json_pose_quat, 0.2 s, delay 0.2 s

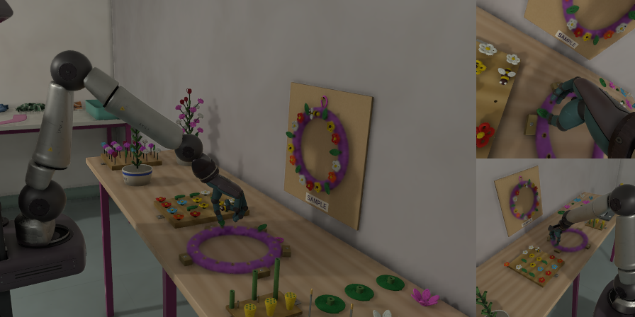R 522 -179 55, 0 0 -100, 92 -39 0, 28, tips 15 25 124, 24 69 125, 7 69 125, -10 41 64, -22 39 58. Base. Camera -92 -1206 557, 51 82 -26, 85 -52 3
{"arm": {"position": [0.522, -0.179, 0.055], "rotation": [0.001, -0.833, -0.553, 0.000], "gripper": 0.028, "thumb": [0.015, 0.025, 0.124], "index": [0.024, 0.069, 0.125], "middle": [0.007, 0.069, 0.125], "ring": [-0.010, 0.041, 0.064], "little": [-0.022, 0.039, 0.058]}, "base": [0.000, 0.000, 0.000]}

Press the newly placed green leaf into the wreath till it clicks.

{"arm": {"position": [0.526, -0.184, 0.036], "rotation": [0.001, -0.833, -0.553, -0.001], "thumb": [0.015, 0.026, 0.124], "ring": [-0.010, 0.040, 0.066], "little": [-0.021, 0.039, 0.059]}}
